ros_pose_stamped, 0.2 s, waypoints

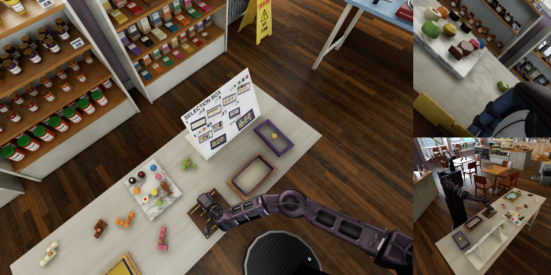R 617 68 32, 17 -2 -98, 98 -9 17, 3, tips 13 31 105, 20 47 106, 6 47 106, -8 34 56, -18 33 50. Base. Camera 472 106 1008, 34 -27 -90, -72 -69 -6
pose: {position: {x: 0.6167, y: 0.0676, z: 0.0317}, orientation: {x: 0.736, y: 0.671, z: 0.057, w: 0.067}}
gripper: {position: 0.0033}
thumb: {thumb_x: 0.0127, thumb_y: 0.0307, thumb_z: 0.1045}
index: {index_x: 0.0200, index_y: 0.0465, index_z: 0.1060}
middle: {middle_x: 0.0056, middle_y: 0.0466, middle_z: 0.1058}
ring: {ring_x: -0.0085, ring_y: 0.0336, ring_z: 0.0559}
little: {little_x: -0.0181, little_y: 0.0331, little_z: 0.0504}
base: {forward: 0.0000, left: 0.0000, turn_left: 0.000}

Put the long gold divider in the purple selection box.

pose: {position: {x: 0.6168, y: 0.0674, z: 0.0317}, orientation: {x: 0.736, y: 0.671, z: 0.057, w: 0.066}}
gripper: {position: 0.0000}
thumb: {thumb_x: 0.0127, thumb_y: 0.0357, thumb_z: 0.1045}
index: {index_x: 0.0199, index_y: 0.0420, index_z: 0.1059}
middle: {middle_x: 0.0055, middle_y: 0.0420, middle_z: 0.1052}
ring: {ring_x: -0.0086, ring_y: 0.0336, ring_z: 0.0553}
little: {little_x: -0.0179, little_y: 0.0332, little_z: 0.0505}
base: {forward: -0.0001, left: -0.0002, turn_left: 0.000}
